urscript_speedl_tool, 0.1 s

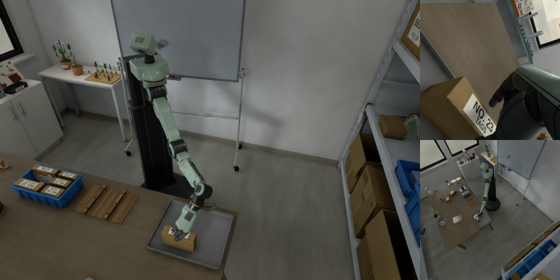R -138 1209 770, -45 88 14, -28 1 -96, 39, tips 19 16 149, 19 96 150, 8 53 89, -13 48 79. Base. Camera 1334, 1 62 79, 100 -2 0

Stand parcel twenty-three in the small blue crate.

speedl(in_tool([0.014, -0.002, 0.016, 0.00, 0.00, 0.00]), a=5)
rq_move(169)
set_thumb([0.000, 0.000, 0.000])
set_index([0.000, 0.000, 0.000])
set_middle([0.000, 0.000, 0.000])
set_ring([0.000, 0.000, 0.000])
set_base([0.000, 0.000, 0.00])
